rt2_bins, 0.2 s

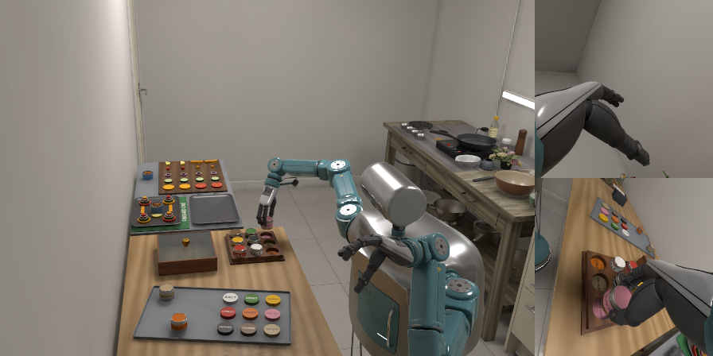R 191 -675 94, 0 0 -100, 82 57 0, 43, tips 15 18 124, 24 76 125, 6 76 125. L 455 260 468, 88 9 -46, -45 -8 -89, 96, tips 15 12 123, 21 -106 124, 4 -106 125. Base. Camera 1036 1012 1059, -41 -83 -38, -90 44 3

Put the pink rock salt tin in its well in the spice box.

0 128 128 122 128 128 128 181 128 128 128 128 128 128 128 128 128 128 128 128 128 128 128 0 128 128 128 128 128 128 128 128 128 128 128 128
